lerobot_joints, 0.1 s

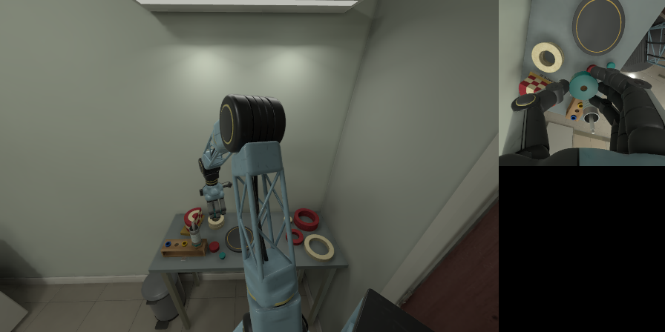R joints 34 22 16 110 -8 51 -172, 608 -212 1082, -3 1 -100, -93 37 3, 49, tips 0 -34 175, 30 23 176, 0 39 179, -30 26 177. Torso joints 543. Camera 4 138 1722, 62 -62 -48, -71 -71 0
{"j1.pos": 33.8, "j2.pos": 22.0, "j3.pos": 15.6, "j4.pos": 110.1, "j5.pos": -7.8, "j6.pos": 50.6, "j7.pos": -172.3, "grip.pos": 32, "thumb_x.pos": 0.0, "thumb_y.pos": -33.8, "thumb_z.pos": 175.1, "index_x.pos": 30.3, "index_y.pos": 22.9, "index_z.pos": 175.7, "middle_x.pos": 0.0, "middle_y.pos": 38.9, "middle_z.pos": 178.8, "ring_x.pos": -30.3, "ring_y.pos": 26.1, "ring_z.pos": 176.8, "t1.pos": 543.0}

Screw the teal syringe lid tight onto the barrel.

{"j1.pos": 42.1, "j2.pos": 22.4, "j3.pos": 27.7, "j4.pos": 110.2, "j5.pos": -12.8, "j6.pos": 52.3, "j7.pos": -172.9, "grip.pos": 23, "thumb_x.pos": 0.0, "thumb_y.pos": -17.0, "thumb_z.pos": 169.8, "index_x.pos": 30.3, "index_y.pos": 21.6, "index_z.pos": 175.4, "middle_x.pos": 0.0, "middle_y.pos": 17.0, "middle_z.pos": 174.1, "ring_x.pos": -30.3, "ring_y.pos": 20.5, "ring_z.pos": 175.3, "t1.pos": 542.6}
